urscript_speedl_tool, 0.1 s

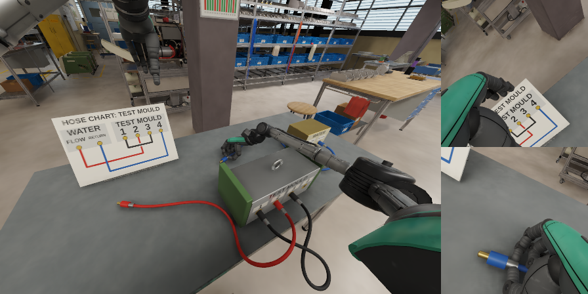R 52 470 510, -31 91 -27, -66 0 75, 1, tips 18 34 106, 20 56 109, 6 44 65, -10 41 57, -21 40 52. L -174 103 442, 0 100 0, 35 0 -94, 96, tips 15 12 123, 21 -106 124, 4 -106 125, -13 -107 122, -28 -104 102. Base. Camera 1312, 3 62 78, 100 -4 0

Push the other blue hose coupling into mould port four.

speedl(in_tool([0.000, 0.000, 0.000, 0.00, 0.00, 0.00]), a=5) # right
rq_move(255) # right
set_thumb([0.000, 0.000, 0.000]) # right
set_index([0.000, 0.000, 0.000]) # right
set_middle([0.000, 0.000, 0.000]) # right
set_ring([-0.009, 0.008, -0.005]) # right
set_little([0.000, 0.000, 0.000]) # right
speedl(in_tool([0.000, 0.000, 0.000, 0.00, 0.00, 0.00]), a=5) # left
rq_move(0) # left
set_thumb([0.000, 0.000, 0.000]) # left
set_index([0.000, 0.000, 0.000]) # left
set_middle([0.000, 0.000, 0.000]) # left
set_ring([0.000, 0.000, 0.000]) # left
set_little([0.000, 0.000, 0.000]) # left
set_base([0.000, 0.000, 0.00])
